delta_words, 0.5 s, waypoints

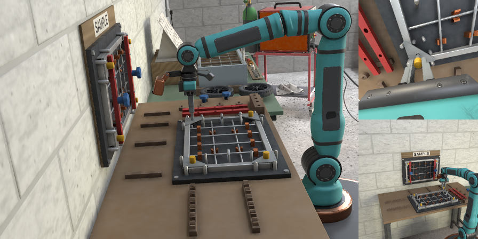R 3 574 1689, -1 100 0, -3 0 -100, 18. Camera 663, -3 34 94, 100 8 0

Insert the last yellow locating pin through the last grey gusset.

R left 1 down 12 tipaway 0 close 18
